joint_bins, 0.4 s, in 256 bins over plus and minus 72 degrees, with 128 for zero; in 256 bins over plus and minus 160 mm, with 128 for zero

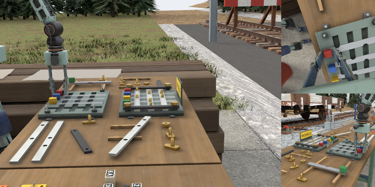R joints 18 41 4 112 -5 26 -107, 470 -111 48, 2 1 -100, 99 12 2, 42. Torso joints 439. Base. Camera 1030 -1770 439, -11 97 -24, 99 10 -2

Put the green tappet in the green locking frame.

128 125 129 128 128 131 128 77 128 128 128 128
